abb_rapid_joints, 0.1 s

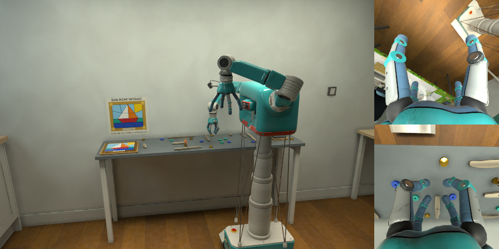R joints 19 90 -51 132 67 -65 96, 262 -406 118, 0 -1 -100, 72 -69 1, 38, tips 0 -26 123, 25 0 123, 0 25 123, -25 0 123. L joints 91 92 -62 99 -68 110 -57, 389 429 485, 0 0 -100, 0 -100 0, 126, tips 0 73 123, 73 0 123, 0 -73 123, -73 0 123. Torso joints 552. Base. Camera 716 1607 738, -12 -96 -26, -99 13 -2
T_ROB_R: MoveAbsJ [19.3,90.5,-51.1,132.1,67.0,-65.4,96.2], vmax, fine, tool0;
T_ROB_R: g_MoveTo 37.8;
T_ROB_R: Set_thumb [0.0,-25.8,122.7];
T_ROB_R: Set_index [25.4,0.0,123.1];
T_ROB_R: Set_middle [0.0,25.4,123.3];
T_ROB_R: Set_ring [-25.2,0.0,123.1];
T_ROB_L: MoveAbsJ [91.4,91.6,-62.3,99.3,-68.2,109.8,-56.9], vmax, fine, tool0;
T_ROB_L: g_MoveTo 126.1;
T_ROB_L: Set_thumb [0.0,72.7,123.1];
T_ROB_L: Set_index [72.8,0.0,123.1];
T_ROB_L: Set_middle [0.0,-72.8,123.1];
T_ROB_L: Set_ring [-72.8,0.0,123.1];
Set_torso [551.9];
Set_base [0.0,0.0,0.0];

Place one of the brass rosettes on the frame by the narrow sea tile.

T_ROB_R: MoveAbsJ [19.3,90.6,-51.1,132.2,67.0,-65.4,96.3], vmax, fine, tool0;
T_ROB_R: g_MoveTo 38.0;
T_ROB_R: Set_thumb [0.0,-25.7,122.7];
T_ROB_R: Set_ring [-24.8,0.0,122.9];
T_ROB_L: MoveAbsJ [91.4,91.8,-62.3,99.5,-68.1,109.7,-56.8], vmax, fine, tool0;
Set_base [-67.0,0.1,-0.1];
